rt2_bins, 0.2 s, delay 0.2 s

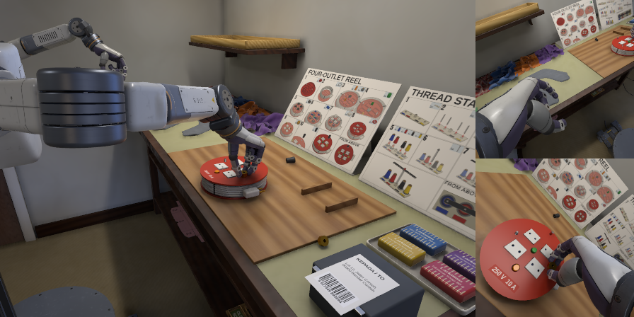R 572 -338 871, 0 0 -100, 99 16 0, 13, tips 14 33 124, 24 61 125, 6 61 125, -10 42 56, -22 42 51. L 423 359 1030, -10 -36 -93, -97 23 2, 27, tips 15 -14 124, 21 -77 125, 6 -34 76, -9 -32 67, -20 -34 61. Base. Camera 162 -966 1225, 49 78 -39, 85 -53 0

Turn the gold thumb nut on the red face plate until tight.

0 128 128 128 127 128 46 255 128 128 128 128 128 128 128 128 128 128 129 127 128 128 128 128 128 128 128 128 128 184 128 128 128 128 128 128 128 128 128 128 128 128 128 128 128 128 128 128
